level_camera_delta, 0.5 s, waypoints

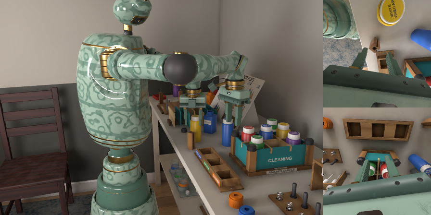R 250 333 978, 0 100 0, -43 0 90, 40. L 123 400 1169, 0 100 0, 98 0 -18, 50. Base. Camera 1325, -1 27 96, 100 4 0

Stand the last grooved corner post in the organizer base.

R500500500500500500500 L492536499500552500500 B500500500
